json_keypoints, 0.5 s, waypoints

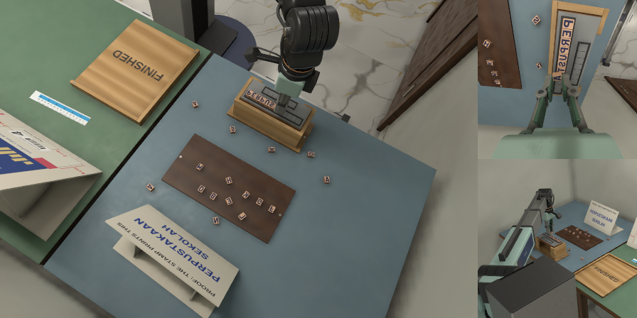R 533 -571 130, -1 0 -100, -15 99 0, 15. Camera 603 -979 743, -13 36 -92, 86 50 7
{"arm": {"points": [533.9, -570.0, 250.4, 535.8, -587.7, 130.5, 530.5, -553.3, 130.4]}}

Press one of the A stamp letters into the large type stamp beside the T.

{"arm": {"points": [543.1, -564.0, 241.6, 542.9, -574.0, 121.6, 542.8, -553.9, 121.6]}}
